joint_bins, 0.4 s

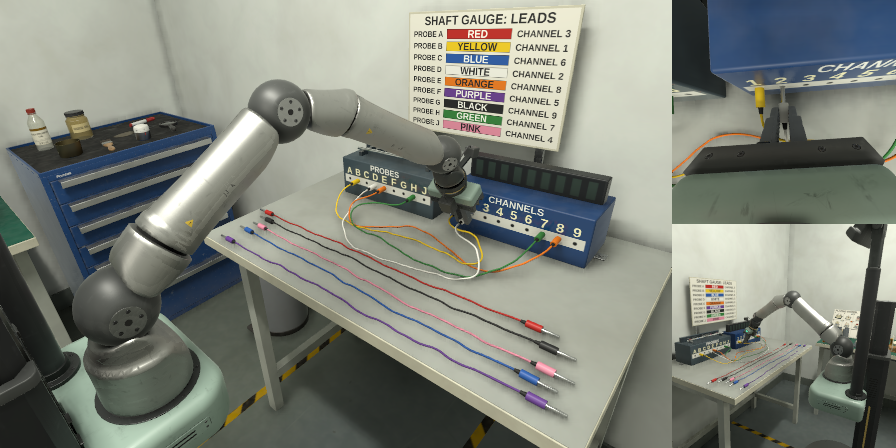R joints 7 49 -13 71 30 34 -34, 772 -156 63, 50 0 -87, 1 -100 0, 12. Torso joints 410. Base. Camera -67 -597 557, 60 64 -47, 70 -71 -7

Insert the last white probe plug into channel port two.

127 140 125 105 125 139 136 0 128 128 128 128
